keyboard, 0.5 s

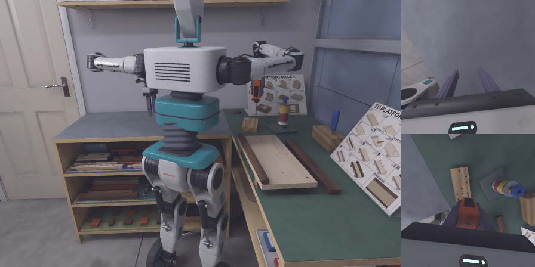R 325 316 1445, 0 100 -2, 87 -1 -49, 42. L -315 445 1532, 0 100 0, 21 0 98, 60. Base. Camera 542, -1 36 93, 100 2 0

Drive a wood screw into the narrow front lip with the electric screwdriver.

R> a16 f23 w52 j1 x10
